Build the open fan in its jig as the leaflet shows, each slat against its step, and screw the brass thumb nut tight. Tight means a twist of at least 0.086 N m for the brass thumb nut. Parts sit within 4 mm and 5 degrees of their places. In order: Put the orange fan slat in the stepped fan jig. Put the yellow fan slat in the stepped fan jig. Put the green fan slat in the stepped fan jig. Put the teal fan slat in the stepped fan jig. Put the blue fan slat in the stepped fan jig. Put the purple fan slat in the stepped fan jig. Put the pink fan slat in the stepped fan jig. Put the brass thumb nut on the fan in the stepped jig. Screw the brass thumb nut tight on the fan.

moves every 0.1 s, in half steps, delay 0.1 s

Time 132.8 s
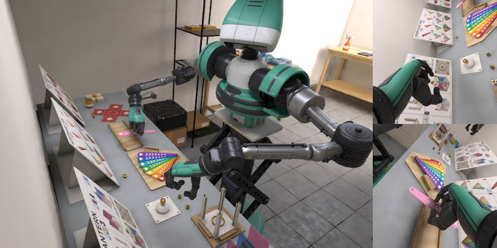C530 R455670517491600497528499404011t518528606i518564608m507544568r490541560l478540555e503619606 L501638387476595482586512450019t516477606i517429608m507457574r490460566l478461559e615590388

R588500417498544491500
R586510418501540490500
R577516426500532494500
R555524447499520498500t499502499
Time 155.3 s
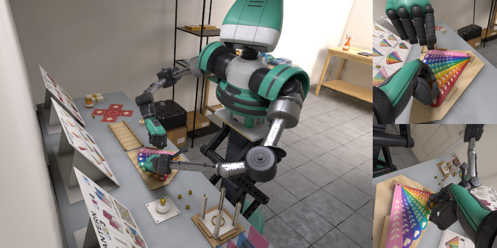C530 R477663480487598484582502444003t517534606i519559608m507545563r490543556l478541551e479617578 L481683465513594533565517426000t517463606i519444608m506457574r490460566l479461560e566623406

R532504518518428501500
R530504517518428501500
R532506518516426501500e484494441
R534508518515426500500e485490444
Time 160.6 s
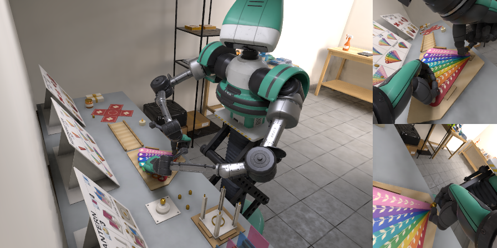C530 R499679494500600499544501590003t518533606i519558608m507545563r490543556l478541551e476618548 L481685465512594533565517426000t518461606i519444608m506457574r490460566l479461560e566624406

hold
L502504501t500504503
R500502500 Lt499504503
R500504500e495490496
R500506500e493486494 L502506501t499504503
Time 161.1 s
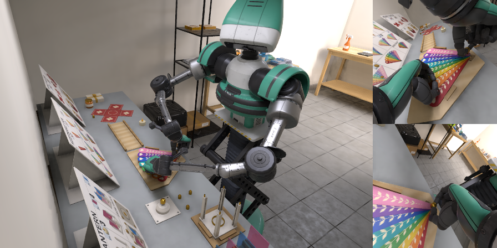C530 R499680494500600499544501590003t518533606i519558608m507545563r490543556l478541551e475617548 L481685465513594533565517426000t518462606i519444608m506457574r490460566l479461560e566624406

R500504500e493486496
R502504501e495490496
R500506500e495490495 Lt499505503
R498508499e495488495
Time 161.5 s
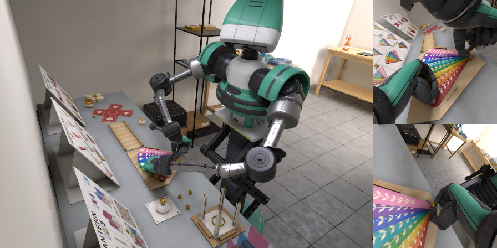C530 R500681494500600499544501590003t518533606i519558608m507545563r490543556l478541551e474615547 L481685465512594533565517426000t518462606i519444608m506457574r490460566l479461560e566624406

R500510500e495490495 L502506501
R500498500e502502501
hold
hold
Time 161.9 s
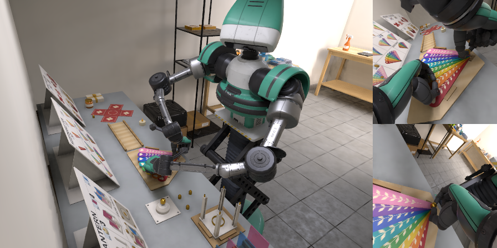C530 R500681494500600499544501590003t518533606i519558608m507545563r490543556l478541551e474614547 L481685465512594533565517426000t518462606i519444608m506457574r490460566l479461560e566623406

Lt499505503
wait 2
R498500499500506500500t501508496i501491494
R498502499500540500500t502511495i502488493
R498504499499578498500i503488492
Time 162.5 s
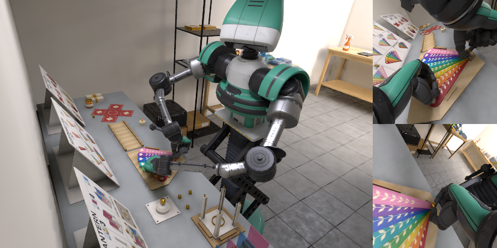C530 R500681494500600499549501587003t518533606i518558608m507545563r490543556l478541551e474615549 L481685465512594533565517426000t518462606i519444608m506457574r490460566l479461560e566623406

R496504499499598498500t502512494i503487492
R496504499501602498500
R496504501501602498500t502512495
R496504501499602498500
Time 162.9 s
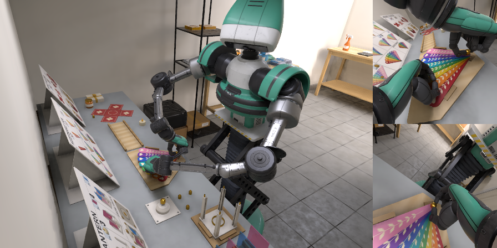C530 R499681493500600500593500536003t517533606i518558608m507545563r490543556l478541551e476617563 L481685465512594533565517426000t518462606i519444608m506457574r490460566l479461560e566623406

R498504501501602498500 Lt498505503
R497504503501602498500
R497504503501602498500
R497504503498602499500
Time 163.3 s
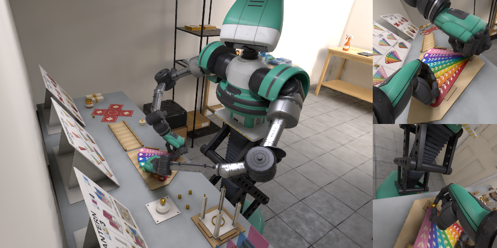C530 R498681493500600501593500463003t517533606i518558608m507545563r490543556l478541551e480616581 L481685465512594533565517426000t518462606i519444608m506457574r490460566l479461560e566623406

R498504506498602499500
R498504506499602498500
R500504506501602498500 L501506498
R501502504501602498500
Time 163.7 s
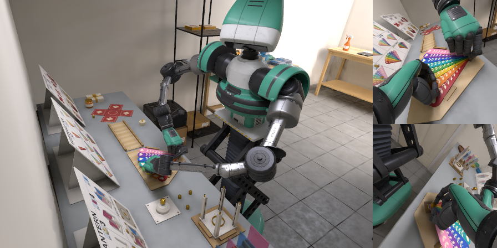C530 R497681494501600501543501410003t517533606i518558608m507545563r490543556l478541551e487612595 L481685465512594533565517426000t518462606i519444608m506457574r490460566l479461560e566623406

R503504505499602498500
R505504505499602498500
R505502504500602500500
R505502504500596500500
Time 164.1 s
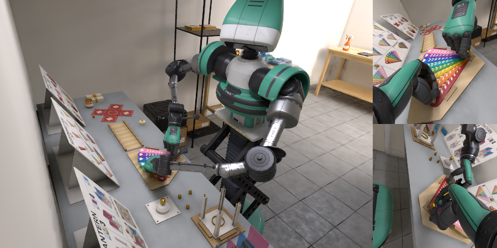C530 R497682495503600501470501404003t517534606i518558608m507545563r490543556l478541551e494617600 L481685465513594533565517426000t518463606i519444608m506457574r490460566l479461560e566623406

R504502501498562499500
hold
hold
hold
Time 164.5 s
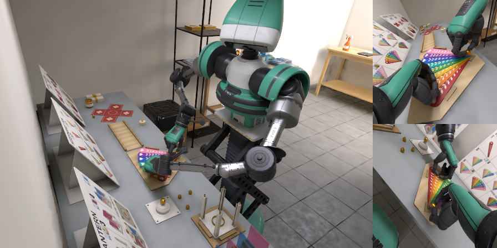C530 R497682495503600499438501421003t517534606i518558608m507545563r490543556l478541551e498623599 L481685465513594533565517426000t518463606i519444608m506457574r490460566l479461560e566623406

R502502499501498502500t502506497i502493496 Lt498504502
R502500499503494505500t499500500i500499500
R502500499503492505500t500499500i500501500
R502500499501488502500t499498501i499502500
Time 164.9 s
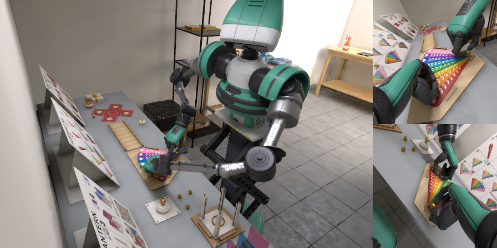C530 R497682495500600500441500419004t516533606i518559609m507545563r490543556l478541551e498623599 L481685465513594533565517426000t518463606i519444608m506457574r490460566l479461560e566623406

R502498499500474500500t500497500
R501496498500456500500t500497500i499502499 Lt498504502
R501494498500434500500t500495500i499506499m500499504r500500503l500500502
R499492498500416500500t501497500i500507499m500498507r500499504l500499503
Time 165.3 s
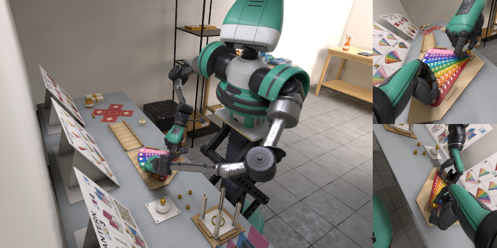C530 R498681495500600501469501405010t516529607i518563608m507545563r490542557l478541551e494617600 L481685465513594533565517426000t518462606i519444608m506457574r490460566l479461560e566623406

R499492498500410500500t501499500i500504500m500498507r500498507l501498506
R499494498500410500500m500500506 Lt498503502
R499496496500410500500i500499500m500500505r500500504l500500503
R499498496501404498500r500500502l500500502
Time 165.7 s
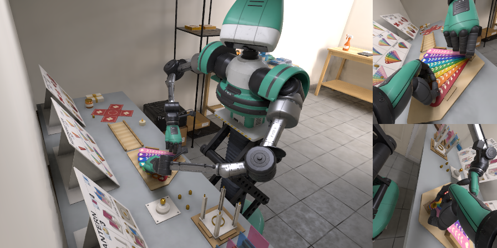C530 R498680495499600501533501406012t517528607i518567608m507543572r490541563l478539557e487611597 L481685465513594533565517426000t517462606i519444608m506457574r490460566l479461560e566623406

R501500496501398498500r500500502l500500502
R503500497501390498500
R505498497502386499500r500500501e464524409
R505498497502384499500
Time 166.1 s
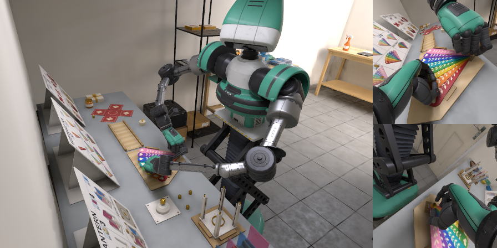C530 R498680494499600500585501447012t517528607i518567608m507543574r490541565l478539559e482614587 L481685465513594533565517426000t517462606i519444608m506457574r490460566l479461560e566623406

R505498497502382499500
R504498499504382499500e474502393
R504498501504382501500
R502498501504382501500e486490404
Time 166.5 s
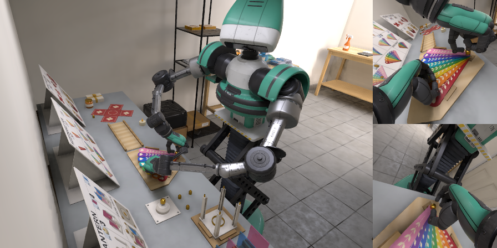C530 R499680494500600499592500539012t517528607i518567608m507543574r490541565l478539559e475616561 L481685465513594533565517426000t517462606i519444608m506457574r490460566l479461560e566624406

R502498501504382501500e487474409
R500500500501382502500e480444409
R500504500501382502500e482424410
R499508504503384503500e491426416 L502506501
